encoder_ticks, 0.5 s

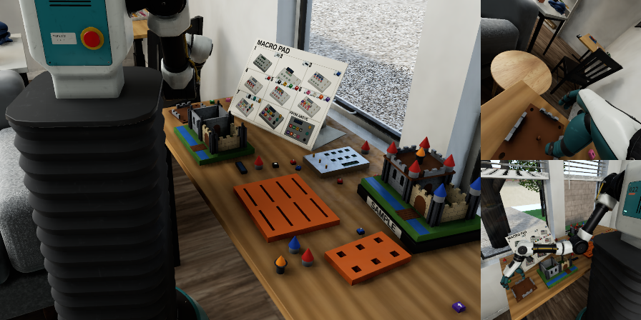R joints 26 3 77 19 -69 -29, 584 -222 81, 0 0 -100, 89 45 0, 78, tips 15 0 124, 24 93 125, 6 93 125, -10 40 66, -21 39 60. Torso joints 436. Base. Camera -1069 -289 728, 86 -7 -50, -8 -100 0
2343,2079,2919,2259,1263,1718,78,15,0,124,24,93,125,6,93,125,-10,40,66,-21,39,60,436,0,0,2048

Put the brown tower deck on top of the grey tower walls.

2336,2075,2909,2264,1277,1706,79,15,0,124,24,94,125,6,94,125,-10,40,66,-21,40,59,436,0,0,2048
